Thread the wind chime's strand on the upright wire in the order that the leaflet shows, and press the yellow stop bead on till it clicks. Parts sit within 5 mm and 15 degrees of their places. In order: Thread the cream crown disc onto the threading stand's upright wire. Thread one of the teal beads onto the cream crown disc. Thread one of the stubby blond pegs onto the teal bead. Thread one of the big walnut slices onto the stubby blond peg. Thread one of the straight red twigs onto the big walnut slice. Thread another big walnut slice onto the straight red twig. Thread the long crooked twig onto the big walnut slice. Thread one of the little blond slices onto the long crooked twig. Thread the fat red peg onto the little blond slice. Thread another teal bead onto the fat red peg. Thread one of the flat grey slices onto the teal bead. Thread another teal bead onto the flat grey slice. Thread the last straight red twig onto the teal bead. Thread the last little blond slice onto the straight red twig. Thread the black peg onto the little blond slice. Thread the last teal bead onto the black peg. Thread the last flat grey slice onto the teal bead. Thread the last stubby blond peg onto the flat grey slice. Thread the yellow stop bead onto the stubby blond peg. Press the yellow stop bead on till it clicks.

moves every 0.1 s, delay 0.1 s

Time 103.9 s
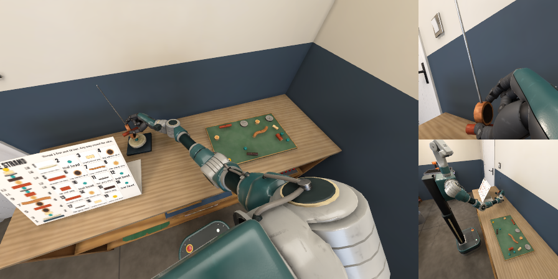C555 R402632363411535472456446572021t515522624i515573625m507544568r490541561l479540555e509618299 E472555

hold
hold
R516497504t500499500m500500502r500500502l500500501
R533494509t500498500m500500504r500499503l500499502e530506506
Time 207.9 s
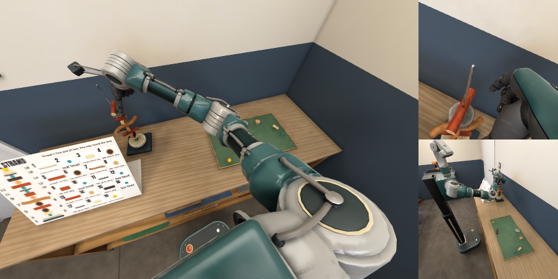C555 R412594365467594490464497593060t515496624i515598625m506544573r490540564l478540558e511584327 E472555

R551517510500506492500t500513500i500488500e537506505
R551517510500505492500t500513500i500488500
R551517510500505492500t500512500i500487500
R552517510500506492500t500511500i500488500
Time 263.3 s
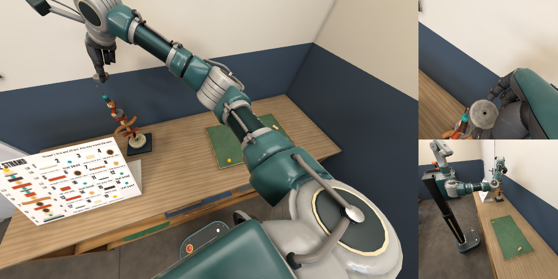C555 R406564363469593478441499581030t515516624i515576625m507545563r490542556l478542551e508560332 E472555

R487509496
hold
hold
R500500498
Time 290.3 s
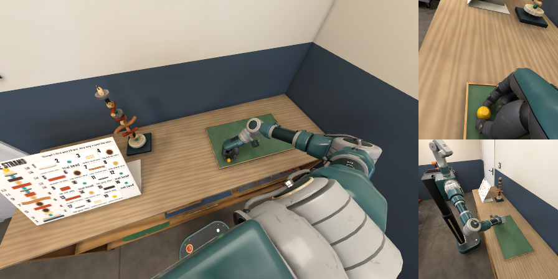C555 R525665336495593464401499510008t515530625i515562626m507543575r490540566l479539559e599588296 E472555

Rm500500497r500500498l500500498
Ri500497498r500500497
Rm500500497l501501498
hold
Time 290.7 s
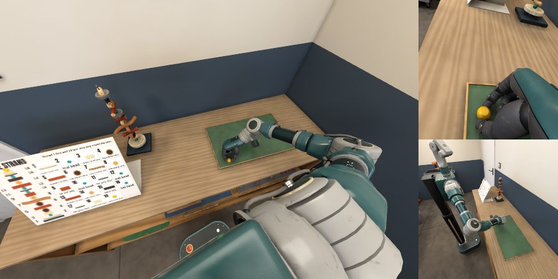C555 R526665336495593464401499510008t515530625i516562626m507543572r490540564l478539558e599588296 E472555

hold
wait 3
R499500499
hold
hold
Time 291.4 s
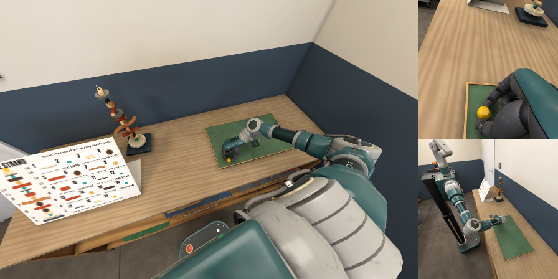C555 R526665336495593464401499510008t516530625i515562625m507544571r490540563l479540557e599588296 E472555

R498483499
R495465499500501500500
R484454502500503500500
R471456505500506500500
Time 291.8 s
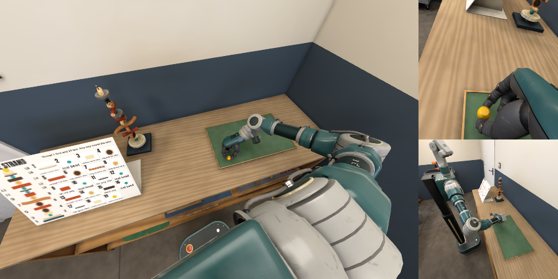C555 R524656336495593464401499511008t515530625i515562625m507544571r490540563l479540557e601584296 E472555

R460458508500508500500
R456460509500509500500
R455461508500509500500
R455462508500509500500
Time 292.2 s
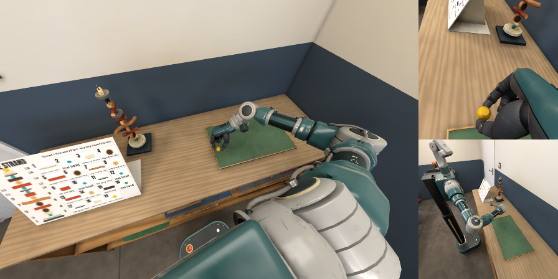C555 R508639339491593465402499522008t515530625i515562625m507544571r490540563l479540557e599583300 E472555

R455462508500509500500
R455461509500509501500
R455461508500508501500
R455462508500509500500
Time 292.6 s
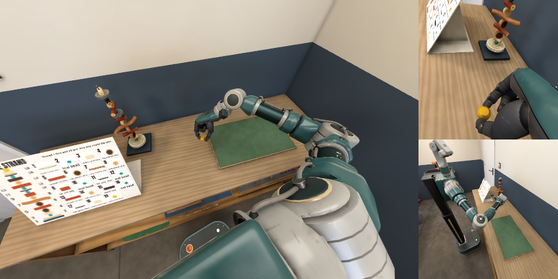C555 R490624343486593466406499534008t515530625i515562625m507544571r490540563l479540557e590587308 E472555

R455462508501509500500
R455462508501509500500
R455461508500509501500
R455461508500509501500
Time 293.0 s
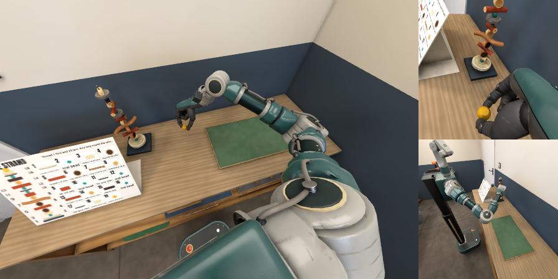C555 R472608346482593468411499545008t515530625i515562625m507544571r490540563l479540557e576589317 E472555

R455461508500509500500
R455462508501509500500e455485523
R455462508501509500500
R456462508501509500500
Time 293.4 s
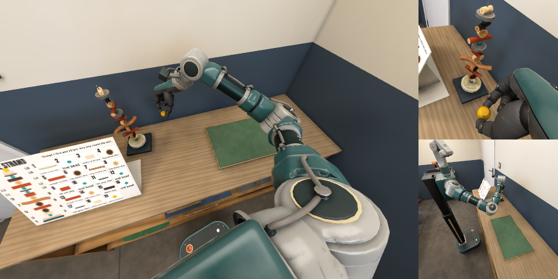C555 R454593350478593470417498556008t515530625i515562625m507544571r490540563l479540557e558586327 E472555

R455461508500509500500
R455461508500509500500
R455462508501508500500
R455462508501509501500
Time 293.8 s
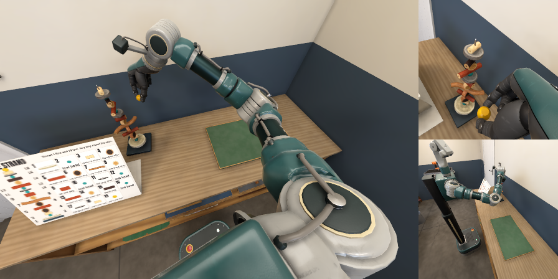C555 R436577354475593472424499566008t515530625i515562625m507544571r490540563l479540557e538577333 E472555

R454465508501510501500
R452469508501510500500
R448483508500509500500
R447497509500508500500
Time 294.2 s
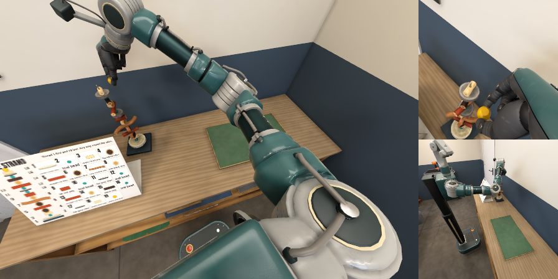C555 R417563358471593476433499575008t515530625i515562625m507544571r490540563l479540557e518565334 E472555

R456510508501506501500
R470514505501504501500
R486511502
hold
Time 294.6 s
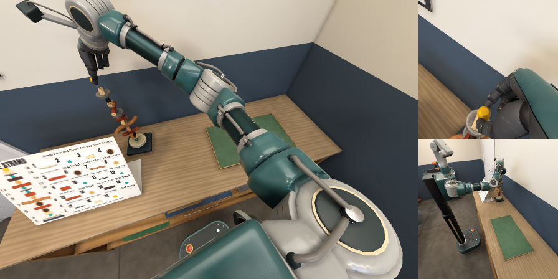C555 R401567361469592477439499579008t515530625i515562625m507544571r490540563l479540557e503560330 E472555

R500501499
hold
hold
hold
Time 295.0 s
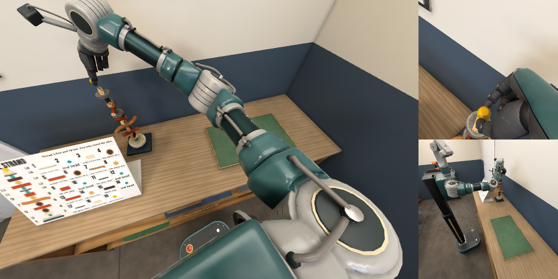C555 R400567362469592478439499579008t515530625i515562625m507544571r490540563l479540557e502560329 E472555

R500501499
R500503499
R500505499
R499506498
R499506498
